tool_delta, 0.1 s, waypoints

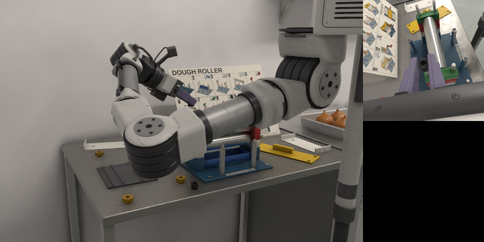R 24 194 989, 74 56 37, 45 0 -89, 16. Base. Camera 400, 0 25 97, 100 0 0

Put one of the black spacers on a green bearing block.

R489500507500500500485 B500500500
